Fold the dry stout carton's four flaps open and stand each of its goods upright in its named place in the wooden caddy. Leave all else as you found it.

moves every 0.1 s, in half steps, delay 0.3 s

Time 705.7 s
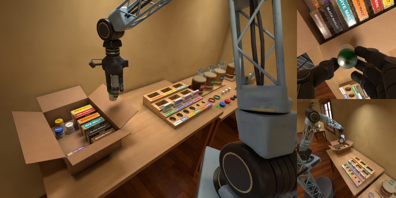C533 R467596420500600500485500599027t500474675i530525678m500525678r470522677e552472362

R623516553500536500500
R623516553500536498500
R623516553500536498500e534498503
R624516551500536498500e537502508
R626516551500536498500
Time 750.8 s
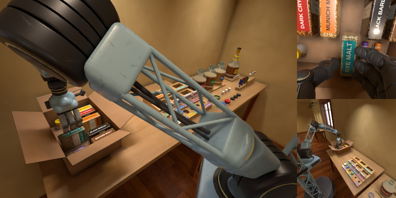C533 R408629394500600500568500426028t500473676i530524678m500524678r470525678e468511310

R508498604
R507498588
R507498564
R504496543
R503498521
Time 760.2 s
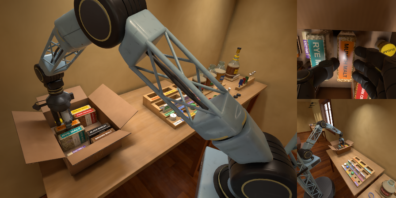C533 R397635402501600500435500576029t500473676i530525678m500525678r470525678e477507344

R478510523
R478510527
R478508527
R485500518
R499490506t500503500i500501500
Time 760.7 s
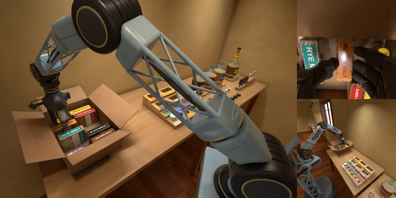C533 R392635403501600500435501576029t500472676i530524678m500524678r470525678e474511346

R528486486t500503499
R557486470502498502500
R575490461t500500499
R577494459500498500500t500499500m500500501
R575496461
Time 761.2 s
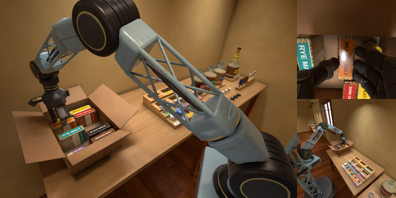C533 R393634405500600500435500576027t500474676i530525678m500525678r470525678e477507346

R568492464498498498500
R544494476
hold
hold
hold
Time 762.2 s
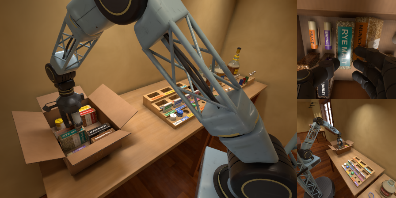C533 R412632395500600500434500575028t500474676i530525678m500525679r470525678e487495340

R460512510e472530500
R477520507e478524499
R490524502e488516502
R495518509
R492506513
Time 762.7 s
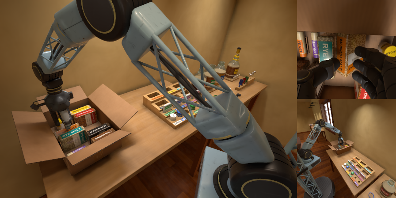C533 R397633398501600499434501575028t500474676i530525678m500525679r470525678e478505342

R488496514
R488494514
R488496514
R485496516
R485496518
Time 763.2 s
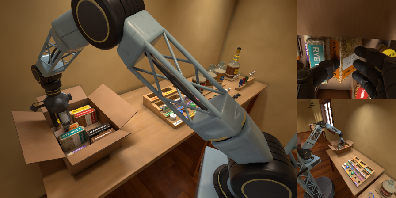C533 R395635400500600500434501575028t500474676i530525678m500525679r470525678e476508344

R483496520t500499500
R483498520
R483500520
R485502520
R485500518
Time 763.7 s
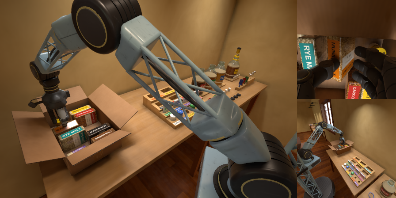C533 R391634405500600500434501575028t500473676i530525678m500525679r470525678e474512347

R485500516
R488502512t500501500
R493494509
R497486504
R500474500
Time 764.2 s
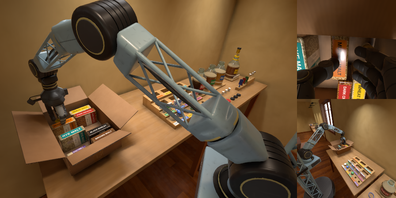C533 R387634410500600499434501575029t500473676i530525678m500525679r470525678e472516350

R503466496
R512472490
R526484478
R545496468
R560502465
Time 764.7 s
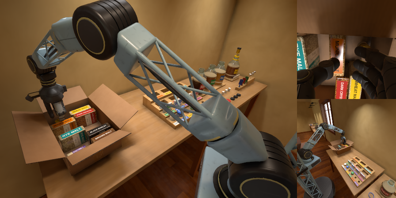C533 R387628410500600500434500575028t500474676i530525678m500525679r470525678e474513349

R568506464
R568508464
R567508462
R562508465
R551506471
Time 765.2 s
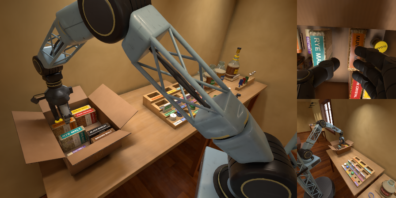C533 R399628403500600500434500575028t500474676i530525678m500525679r470525678e480503344

R535504481
R518502491
hold
hold
hold
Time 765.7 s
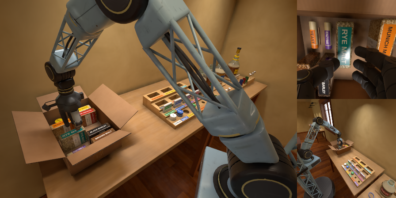C533 R413630394500600500434500575028t500474676i530525678m500525679r470525678e488493339

R500508500t500498500i500501500m500502499r500502500
R500520500500498500500t500494500i500505500m500505499r500505500
R500534500t500491500i500508500m500508500r500508500
R500544500t500492500i500508500m500508500r500508500
R500556498
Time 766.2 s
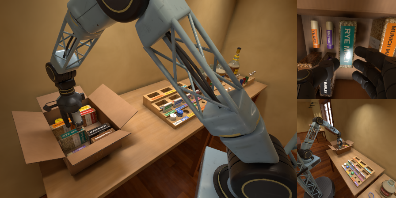C533 R414632394500600500434500575030t500473676i530525678m500525678r470526678e488494340

R502560498t500497500
R502554500
R500542500
R500524500
hold
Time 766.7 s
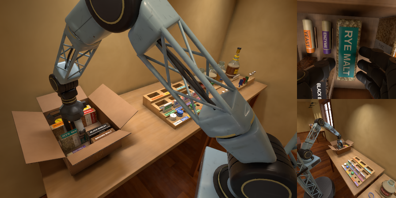C533 R414644394500600500433501574047t500464676i530534678m500534678r470534678e483499342

hold
hold
hold
Rt500506500i500504500m500492501r500504500
hold
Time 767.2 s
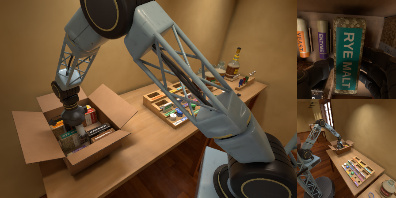C533 R414649394500600500433500574048t500464676i530534678m500534678r470534678e481502343

Rm500492500
Rm500491499
Rt500503500m500489498
Rt500505500m500489498
Rt500507499m500488497
Rt500508499m500487496
Rt500510498
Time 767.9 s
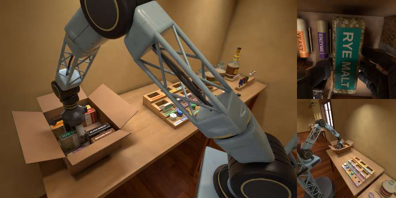C533 R414649394500600500433500574036t500467676i530538678m500526679r470538678e481502343

Rt500511497
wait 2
R502484502
R503468505
R505456505
R507454505
R507454505
R505454507
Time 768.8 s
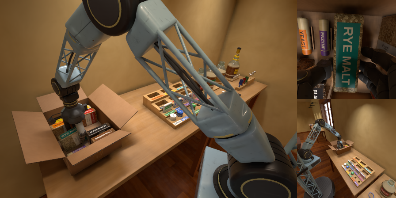C533 R414644395500600500433500574035t500469676i530538678m500527679r470538678e484499343

R503458505
R500464502
R500478498
R500492498
hold
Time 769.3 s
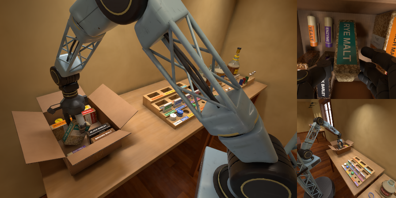C533 R416634396500600500433500574035t500469676i530538678m500527679r470538678e488494341

hold
R500476500
R500448500
R500414500
R500392500502500500500
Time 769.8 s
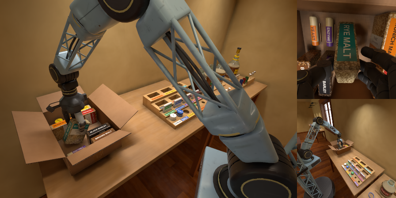C533 R416632396500600500433500574035t500469676i530538678m500527679r470538678e489493341

R500374500502500498500
R504364503
R512364512500502498500e542466478
R526370526501502496500
R548388546503500496500
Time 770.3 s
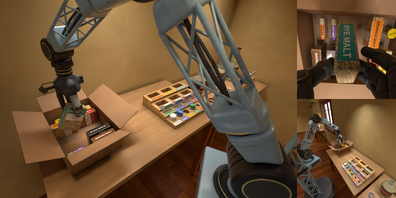C533 R416602396500600501433499574035t500469676i530538678m500527679r470538678e500483335

R569414567505500495500
R588452584503502494500
R595486591503502494500
R599510592505502495500
R601522592505502495500
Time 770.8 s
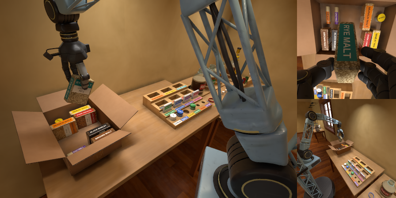C533 R428577407503600504434499575035t500469676i530538678m500527679r470538678e510476333

R600528590505502495500
R597530592505502495500
R600528590505500495500
R600526590505500495500
R597526592505502497500
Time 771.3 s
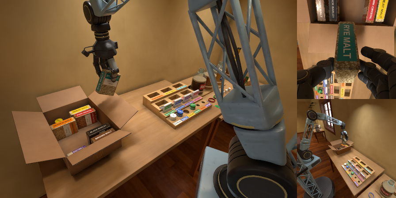C533 R457582435508599508435499576035t500469676i530538678m500527679r470538678e517475343

R598526590505502497500
R600528590507502495500
R598528590507502495500
R598528590505500495500
R600528590505500495500
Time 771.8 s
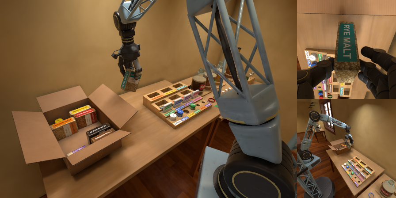C533 R483590459512599512436499577035t500469676i530538678m500527679r470538678e520478354

R599526592507502497500
R598526590507502497500
R598526590505502495500
R598528590505502495500
R595528591507500495500
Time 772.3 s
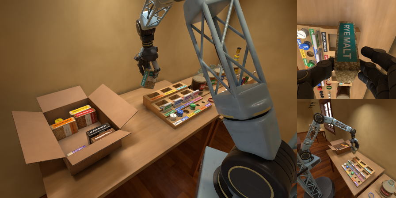C533 R507597481516598515437498578035t500469676i530538678m500527679r470538678e522483366

R598528590507500497500e516542565
R598528590507502497500e520546568
R597528592507502495500
R597528592507500495500
R596526589507500495500
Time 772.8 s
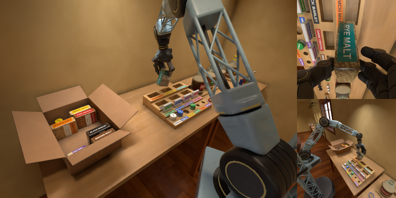C533 R536606508520596519438498578035t500469676i530538678m500527679r470538678e527496388

R589524582
R576522572505502497500
R556516555505500497500
R537510536
R518502517504500499500
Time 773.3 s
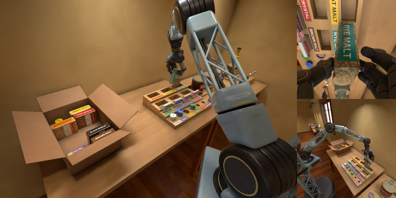C533 R561613531524595522439497579035t500469676i530538678m500527679r470538678e537511407

hold
hold
hold
hold
hold
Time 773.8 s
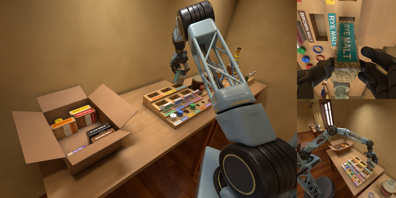C533 R566615536525594524439497579035t500469676i530538678m500527679r470538678e540515410

R498496498
R498496498
R498496500
hold
hold
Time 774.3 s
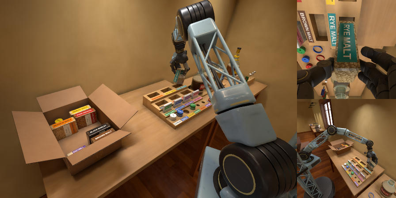C533 R566615536525594524439496579035t500469676i530538678m500527679r470538678e539515410

hold
R496502497505500497500
R494506497507498493500
R492508497
R498508500
R504510503
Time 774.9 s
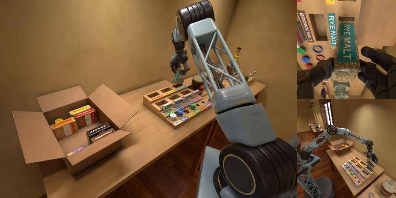C533 R566615536526593525439496579035t500469676i530538678m500527679r470538678e539515409

R504514503500500498500
R500516500505500495500
R495518495510500489500
R488522488513500482500
R480528483515500478500
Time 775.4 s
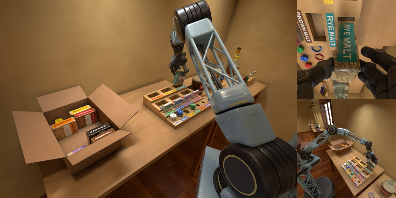C533 R565618537529592527438496578035t500469676i530538678m500527679r470538678e536516409

R480530483515500482500
R486530486510500487500
R495524493
R496520497
hold
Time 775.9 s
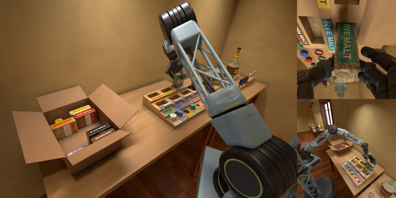C533 R562626534541583538438496578035t500469676i530538678m500527679r470538678e519519404

R498502498
hold
hold
Rt500501500m500496499
Rt500500499m500499500
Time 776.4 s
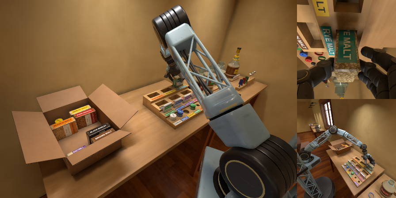C533 R561629533543582538438496578035t500469676i530538678m500527679r470538678e518521405

Rt500499500m500499500
Ri500501500m500500499r500501500
Ri500502500m500501500r500502500
Rt500499500
R500498500t500498500i500503500m500503500r500503500
R500482500i500502500m500502500r500502500
R500464500t500498500i500501500r500501500
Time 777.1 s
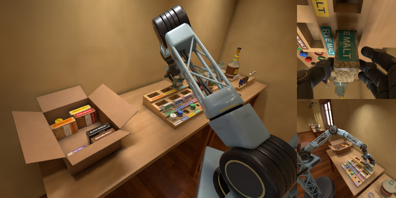C533 R561629533543582538438496578039t500467676i530539678m500529680r470539678e518521405

R500444498t500499500i500499500r500499500
R500434498i500498500r500498500
R500440500t500498500i500497500m500502499r500497500
R500458500i500497500m500505499r500496500
R500480502t500499499i500497500m500504499r500496500
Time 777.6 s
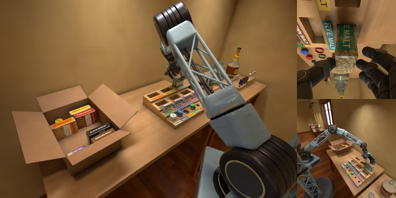C533 R561623533543582538437496578043t500465677i530541678m500531680r470541678e519517403

Ri500497500r500496500
Ri500497500
hold
hold
hold
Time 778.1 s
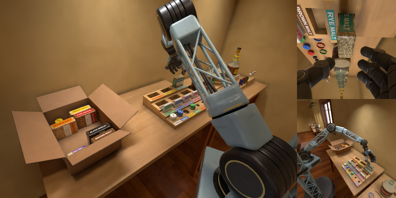C533 R561613533543582538437496578048t500463676i530537678m500535678r470536678e521513400

R486498484500500502500t500503500i500497500m500496500r500496500
R469494465497500504500t500507500i500493500m500494500r500494500
R448490444495500505500t500509500i500495500
R436488428495500505500t500504500i500495500m500494500r500494500
R422488415493500507500t500504500i500495500m500495500r500495500
R415486406491500509500i500498499m500498499r500498499e472454433
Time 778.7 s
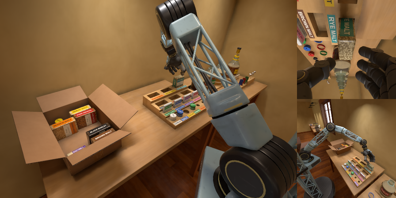C533 R558613530542583538437496578043t500466676i530532678m500532678r470531678e519510398

R413488404491502509500t500510498i500495499m500495499r500495499e476456432
R411488404491502509500t500502500i500498500m500498500r500499500e484456433
R411486404491500509500t500504499i500498500m500497500r500497500e490458434
R413486404488500510500t500497501i500500501m500501500r500501500e492460436
R411488404488502510500m500501500r500501500e493464438
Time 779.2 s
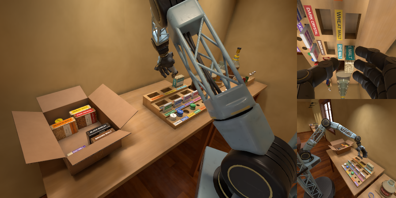C533 R538610507536587533437496578029t500474675i530526677m500525678r470525678e512498381

R411488404491502509500
R411488404491500509500
R411486404490500511500
R413488404488500510500
R413488404489502508500
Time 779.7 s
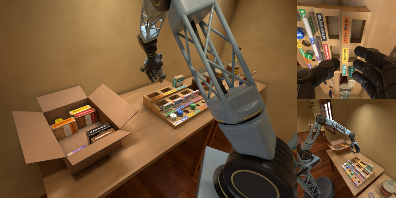C533 R514607482528592526438497578027t500474676i530524678m500524678r470524678e510488363

R411488406491502509500
R409488403491500509500
R411486404490500511500
R413486404490500511500
R413488404491500509500
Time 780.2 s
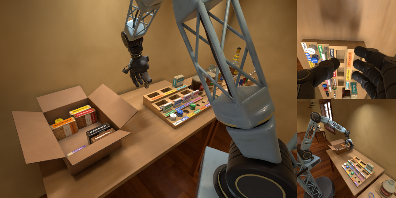C533 R489604453520596518438498579028t500473676i530524678m500524678r470525678e512479346

R411488406491500509500
R411492406491500509500
R413494406490500511500
R413506406490500511500
R415524408490500511500e479506477
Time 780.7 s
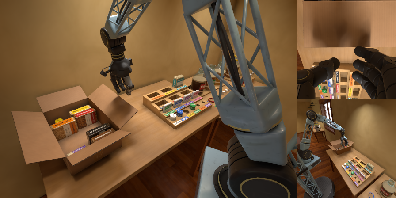C533 R468601429512598512438498579028t500473676i530524678m500524678r470525678e513475337

R425554418491500509500
R438578430491500509500
R459592453493500507500
R477592476495500505500
R491576491
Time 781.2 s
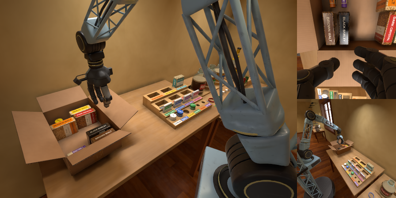C533 R445605405504600504438499579028t500473676i530524678m500524678r470525678e509476330

R500552498497500504500
R502524502
R502508502
hold
hold
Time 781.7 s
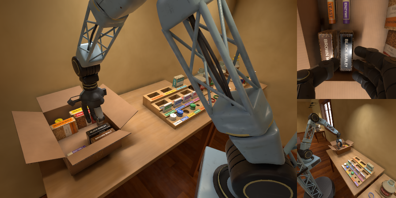C533 R439626397501600500438501579028t500473676i530524678m500524678r470525678e500483334

hold
hold
hold
R502500500
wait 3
R500512500500498500500
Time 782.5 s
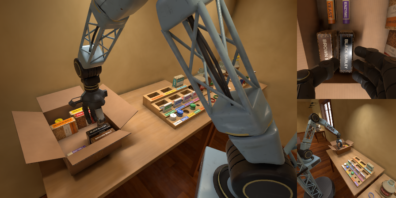C533 R439627398500600500438500579028t500473676i530524678m500524678r470525678e500483334

R498526500500496500500
R498536500500496500500
R498536500500496500500
R500528500500496500500
R500520500
hold
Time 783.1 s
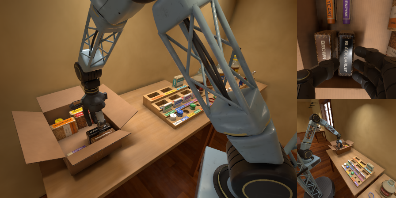C533 R438632398500600500437500577028t500473676i530524678m500524678r470525678e497485336

hold
hold
R500504500
hold
R496508501
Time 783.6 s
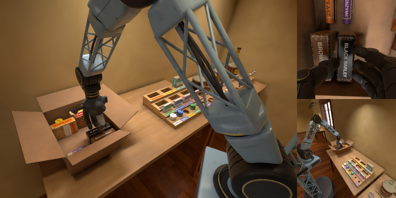C533 R438636398500600500435500576028t500473676i530524678m500525678r470525678e496487337

R491512503
R481510505
R469510507i500500499
R462510508t500502500i500499499m500499500r500499500
R464510509t500505499i500497499m500498499r500498499
R466510511t500508498i500496499m500496499r500496499
R466510511t500505499i500497500m500498500r500498500
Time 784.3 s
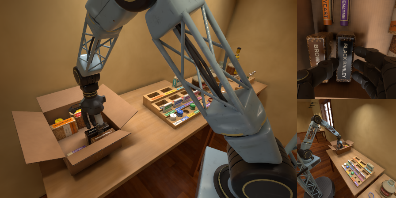C533 R435636399501600499435501576030t500472675i530524678m500525678r470525678e493489338

R466510511t500504499m500499500r500499500
R466508509
R477498507
R495488505
R525478520
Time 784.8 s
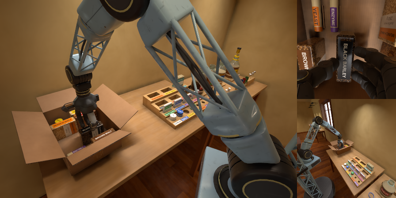C533 R426636401501600499435502576028t500472675i530523678m500523678r470523678e488493340

R549476536t500499501i500503500m500501500r500502500
R540484530r500502501
hold
hold
hold
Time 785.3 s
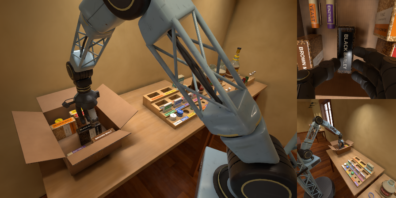C533 R429632405500600500435500576025t500475674i530522678m500523678r470523677e492491341

R502504498t500497500i500502500m500503500r500502499
R501512496t500494500i500505500m500506500r500505499
R501526496500498500500t500491500i500508500m500509500r500508500
R500542500t500492500i500508500m500508500r500508500
R502554500e472526508
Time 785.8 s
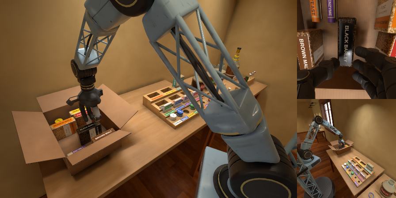C533 R431632406500600500435500576030t500472675i530526678m500525678r470526678e492491342

R500560500e472528510
R500554498
R500542502
R500524500
hold
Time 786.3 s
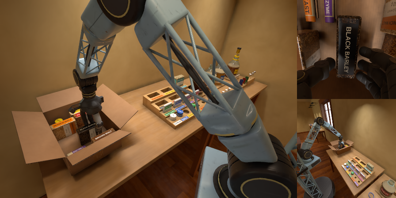C533 R431645406500600500435501576047t500464676i530534678m500534678r470534678e486497345

hold
hold
Rt500506500i500504500m500493501r500504500
hold
Rm500492500
